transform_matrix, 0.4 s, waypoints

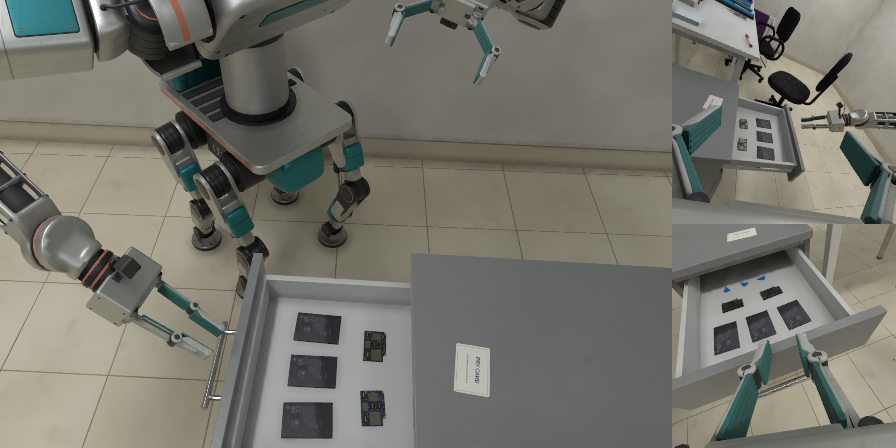R 583 -486 136, 69 42 -59, 55 -84 5, 34. L 571 6 433, 42 -86 -29, -82 -50 28, 144. Camera 1079 -640 919, -51 44 -73, 65 76 0
right matrix: 0.469 0.547 0.693 0.583 0.353 -0.836 0.420 -0.486 0.809 0.047 -0.586 0.136; gripper: 0.034
left matrix: 0.381 -0.823 0.420 0.571 -0.123 -0.496 -0.859 0.006 0.916 0.276 -0.291 0.433; gripper: 0.144

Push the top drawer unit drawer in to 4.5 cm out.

right matrix: 0.557 0.691 0.461 0.556 0.533 -0.723 0.439 -0.496 0.636 0.001 -0.771 0.134
left matrix: 0.382 -0.823 0.420 0.571 -0.123 -0.496 -0.859 0.006 0.916 0.276 -0.291 0.433
